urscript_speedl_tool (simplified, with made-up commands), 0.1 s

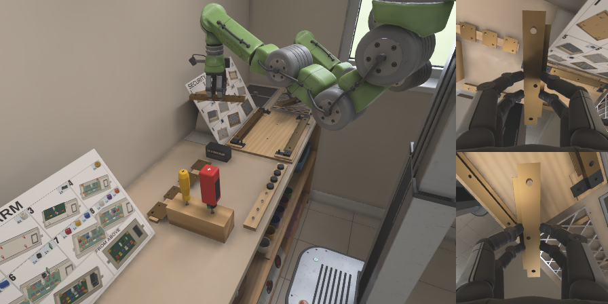R 311 555 1260, 0 100 1, -51 0 86, 22, tips 18 -19 145, 18 19 145, -18 19 145, -18 -19 145. L -50 411 971, 0 100 0, 18 0 98, 22, tips 18 19 146, 18 -19 146, -18 -19 146, -18 19 145. Base. Camera 676, -2 56 83, 100 3 0

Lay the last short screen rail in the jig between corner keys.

right: speedl(in_tool([-0.011, 0.003, 0.003, 0.00, 0.00, 0.00]), a=5)
right: rq_move(240)
right: set_thumb([0.000, 0.000, 0.000])
right: set_index([0.000, 0.000, 0.000])
right: set_middle([0.000, 0.000, 0.000])
right: set_ring([0.000, 0.000, 0.000])
left: speedl(in_tool([-0.007, 0.011, -0.002, 0.00, 0.00, 0.00]), a=5)
left: rq_move(240)
left: set_thumb([0.000, 0.000, 0.000])
left: set_index([0.000, 0.000, 0.000])
left: set_middle([0.000, 0.000, 0.000])
left: set_ring([0.000, 0.000, 0.000])
set_base([0.000, 0.000, 0.00])
